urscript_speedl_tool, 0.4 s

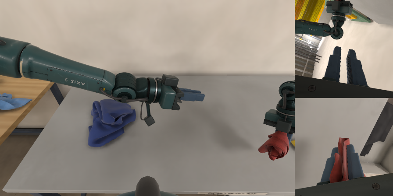R 480 463 271, 10 93 -36, 57 -35 -75, 12. L 144 262 310, 97 22 12, -17 26 95, 12. Base. Head 0 41. Camera 737, 0 66 75, 100 0 0

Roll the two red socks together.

speedl(in_tool([0.021, 0.004, 0.055, -0.08, 0.05, -0.07]), a=5) # right
rq_move(240) # right
speedl(in_tool([0.000, 0.000, 0.000, 0.00, 0.00, -1.65]), a=5) # left
rq_move(228) # left
set_base([0.000, 0.000, 0.000])
set_head([0.00, 0.00])
